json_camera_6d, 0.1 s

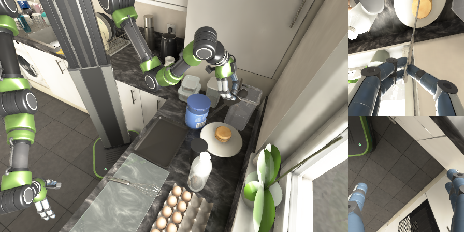R -536 362 773, -4 66 75, 30 72 -62, 126, tips 0 -75 146, 12 74 147, -12 74 147. L 222 -78 685, 33 83 45, 73 -52 44, 0, tips 0 9 144, 12 -4 146, -12 -4 146. Camera 873, 4 -67 -75
{"right": {"position": [-0.536, 0.362, 0.773], "rotation": [0.953, -0.197, 0.230, 0.300, 0.721, -0.625], "gripper": 0.126, "thumb": [0.000, -0.075, 0.146], "index": [0.012, 0.074, 0.147], "middle": [-0.012, 0.074, 0.147]}, "left": {"position": [0.222, -0.078, 0.685], "rotation": [-0.599, -0.181, 0.780, 0.729, -0.525, 0.439], "gripper": 0.000, "thumb": [0.000, 0.009, 0.144], "index": [0.012, -0.004, 0.146], "middle": [-0.012, -0.004, 0.146]}}

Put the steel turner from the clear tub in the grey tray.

{"right": {"position": [-0.536, 0.362, 0.773], "rotation": [0.953, -0.198, 0.229, 0.300, 0.720, -0.626], "gripper": 0.126, "thumb": [0.000, -0.075, 0.146], "index": [0.012, 0.074, 0.147], "middle": [-0.012, 0.074, 0.147]}, "left": {"position": [0.170, -0.032, 0.701], "rotation": [-0.579, -0.347, 0.738, 0.768, -0.535, 0.352], "gripper": 0.000, "thumb": [0.000, -0.012, 0.132], "index": [0.012, 0.015, 0.136], "middle": [-0.012, 0.016, 0.135]}}
